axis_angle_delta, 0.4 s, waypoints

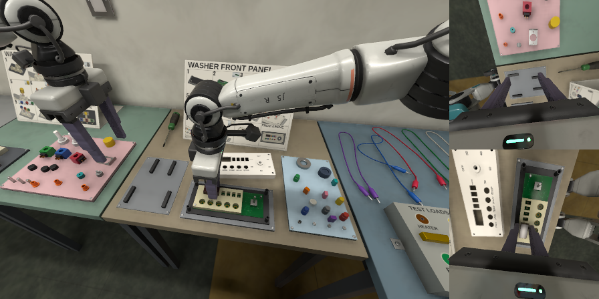R 413 43 41, 0 0 -100, -99 10 0, 27. L 462 305 148, 0 0 -100, 99 -10 0, 77. Base. Camera 151 3 452, 71 3 -70, 4 -100 0

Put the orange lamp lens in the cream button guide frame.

right position: 0.1 -1.8 3.0; rotation: 0.04 -0.02 1.00 1.7; gripper: 1.9
left rotation: -0.93 0.37 -0.03 0.1
base: 0.0 0.0 0.0
